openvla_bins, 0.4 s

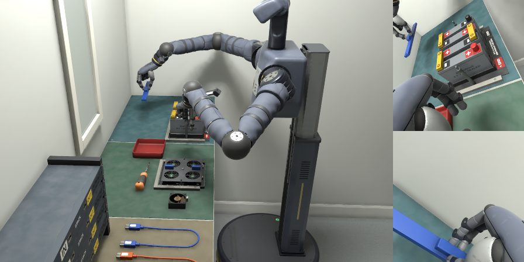R -259 -224 2062, -3 89 45, -100 -3 -1, 10, tips 15 32 124, 23 58 125, 6 58 125, -10 42 56, -22 42 51. L -25 -26 1679, 0 89 45, 24 44 -87, 27, tips 15 -26 124, 24 -68 125, 6 -67 125, -10 -40 66, -21 -39 60. Base. Camera 874, 0 -90 -45

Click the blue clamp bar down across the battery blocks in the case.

181 152 81 127 130 131 0 128 128 128 128 128 128 128 128 128 128 128 128 128 128 128 128 128 128 128 128 128 71 128 128 128 128 128 128 128 128 128 128 128 128 128 128 128 128 128 128
